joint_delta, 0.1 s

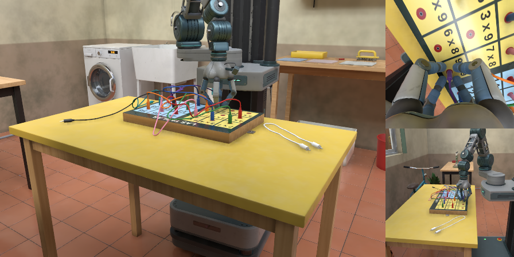R joints 69 -118 23 128 0 29 122, 323 75 55, 0 0 -100, 28 -96 0, 29, tips 0 -24 157, 23 0 156, 0 24 157, -24 0 157. Torso joints 572. Base. Camera 1447 556 349, -84 -44 -31, -46 89 -1

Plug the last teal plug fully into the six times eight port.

R499500494500500507500504t500499500i503500501m500502501r498500501 B500500500
